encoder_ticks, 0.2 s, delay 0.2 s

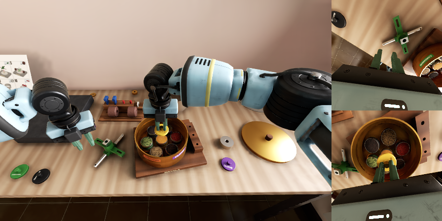R joints 112 7 -97 77 -87 84 -110, 511 17 135, 0 -1 -100, 0 -100 1, 14. L joints 101 58 -83 117 84 -91 84, 435 274 136, 1 0 -100, 44 -90 0, 27. Torso joints 454. Base. Head 0 44. Camera 167 1 554, 72 0 -69, 0 -100 0
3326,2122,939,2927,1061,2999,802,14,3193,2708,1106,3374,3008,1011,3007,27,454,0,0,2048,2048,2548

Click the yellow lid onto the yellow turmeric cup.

3323,2120,940,2924,1062,2997,799,7,3168,2868,1131,3349,3016,1031,2750,27,454,0,0,2048,2048,2548
